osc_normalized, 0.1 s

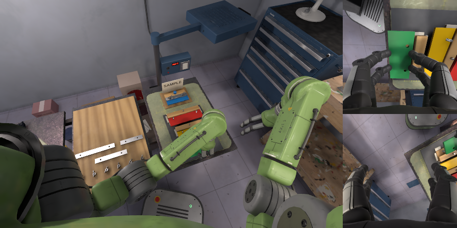R 434 -312 204, 0 0 -100, 0 100 0, 126, tips 18 -74 147, 18 74 147, -18 74 147, -18 -74 147. L 369 -85 80, 0 1 -100, 87 49 1, 34, tips 18 24 145, 18 -25 145, -18 -26 145, -18 27 146. Base. Camera 100 10 784, 52 9 -85, 17 -99 0

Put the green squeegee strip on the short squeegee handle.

[0.000, 0.000, 0.000, 0.000, 0.000, 0.000, -1.00, 0.000, 0.000, 0.000, 0.000, 0.000, 0.000, 0.000, 0.000, 0.000, 0.000, 0.000, 0.000, -0.012, -0.026, -0.006, 0.000, 0.000, 0.000, 0.70, 0.000, 0.000, 0.000, 0.000, 0.000, 0.000, 0.000, 0.000, 0.000, 0.000, 0.000, 0.000, 0.000, 0.000, 0.000]
